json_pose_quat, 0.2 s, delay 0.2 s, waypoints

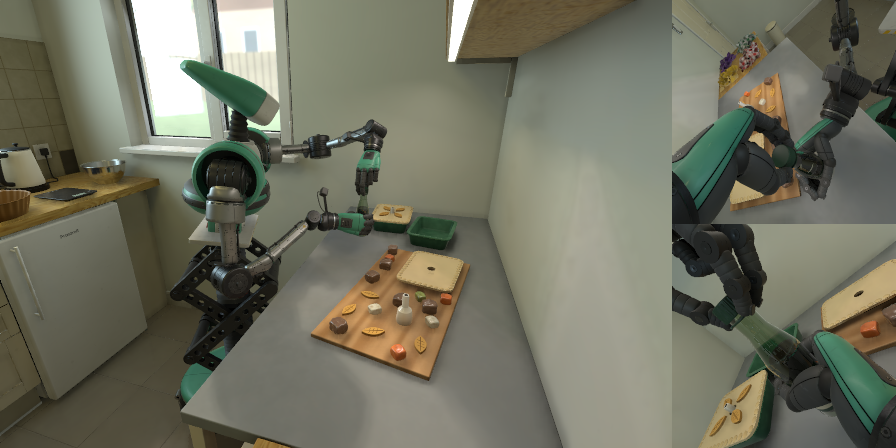R 490 -13 113, 68 71 -17, 72 -69 1, 0, tips 16 41 121, 20 52 123, 4 48 122, -12 51 122, -28 61 108. L 460 -44 221, -1 0 -100, 39 92 0, 21, tips 7 -28 123, 24 -61 125, 7 -66 126, -10 -43 56, -22 -42 51. Base. Camera 255 -1169 540, 9 93 -36, 100 -10 0
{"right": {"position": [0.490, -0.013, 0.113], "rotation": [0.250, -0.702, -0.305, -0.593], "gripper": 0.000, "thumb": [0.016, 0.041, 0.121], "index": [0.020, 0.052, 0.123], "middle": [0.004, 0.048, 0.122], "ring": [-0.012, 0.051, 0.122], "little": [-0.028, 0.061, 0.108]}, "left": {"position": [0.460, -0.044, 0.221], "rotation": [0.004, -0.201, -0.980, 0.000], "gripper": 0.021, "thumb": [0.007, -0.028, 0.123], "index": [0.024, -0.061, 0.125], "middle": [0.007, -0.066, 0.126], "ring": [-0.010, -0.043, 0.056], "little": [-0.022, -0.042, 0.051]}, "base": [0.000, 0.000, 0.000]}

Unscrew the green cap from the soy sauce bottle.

{"right": {"position": [0.490, -0.014, 0.113], "rotation": [0.248, -0.703, -0.303, -0.593], "thumb": [0.018, 0.060, 0.114], "index": [0.020, 0.041, 0.118], "middle": [0.005, 0.046, 0.120], "little": [-0.027, 0.059, 0.109]}, "left": {"position": [0.460, -0.044, 0.223], "rotation": [0.001, 0.007, -1.000, -0.001], "gripper": 0.006, "thumb": [0.022, -0.059, 0.112], "index": [0.021, -0.047, 0.119], "middle": [0.005, -0.047, 0.118], "little": [-0.021, -0.041, 0.051]}}
